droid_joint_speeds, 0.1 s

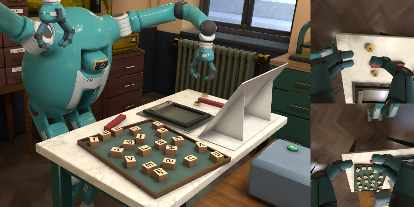R joints 61 126 -8 122 -44 97 132, 304 -331 270, 2 5 -100, 5 100 5, 40, tips 0 -29 130, 12 28 131, -12 28 131. L joints 117 84 -95 99 -75 80 37, 508 327 80, -1 0 -100, 100 -2 -1, 35, tips 0 26 130, 12 -26 131, -12 -26 131. Torso joints 416. Base. Camera 1274 -1071 523, -55 76 -34, 79 61 6

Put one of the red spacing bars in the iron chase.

[0.50, -0.14, -0.45, 0.00, -0.05, 0.05, 0.12, 0.69, 0.000, 0.000, 0.000, 0.000, 0.000, 0.000, 0.000, 0.000, 0.000, 0.03, 0.02, 0.01, 0.01, 0.00, 0.02, 0.00, 0.72, 0.000, 0.000, 0.000, 0.000, 0.000, 0.000, 0.000, 0.000, 0.000, -0.008, 0.000, 0.000, 0.00]
